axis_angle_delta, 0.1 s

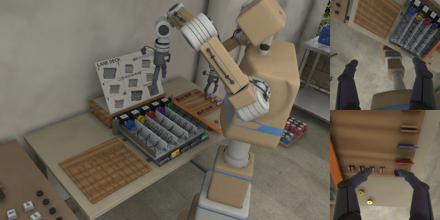R 234 -620 90, 0 1 -100, -50 -87 -1, 63, tips 0 -40 146, 0 39 147. L 394 111 495, 0 0 -100, 0 -100 0, 126, tips 0 75 146, 0 -74 147. Base. Camera 92 1199 1105, 20 -81 -55, -95 -29 9

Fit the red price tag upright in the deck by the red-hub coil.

right position: -1.8 -4.7 -1.2; rotation: -0.90 -0.43 0.10 0.4; thumb: 0.0 -0.1 0.0; index: 0.0 0.1 0.0
left position: 0.0 0.0 0.0; rotation: -0.96 0.28 0.09 0.1
base: 0.0 0.0 0.0
